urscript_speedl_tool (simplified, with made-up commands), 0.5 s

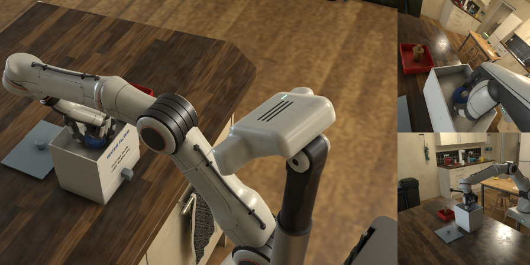R -283 1126 1096, 0 100 0, 98 0 21, 30, tips 22 32 176, 21 102 178, 9 64 89, -15 61 80, -31 60 73. Base. Camera 1279, 0 71 70, 100 0 0

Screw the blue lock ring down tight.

speedl(in_tool([0.001, 0.000, -0.001, -0.01, 0.01, -0.47]), a=5)
rq_move(193)
set_thumb([0.000, -0.041, 0.007])
set_index([-0.005, 0.044, 0.009])
set_middle([0.000, 0.000, 0.000])
set_ring([0.000, 0.000, 0.000])
set_little([0.000, 0.000, 0.000])
set_base([0.000, 0.000, 0.000])
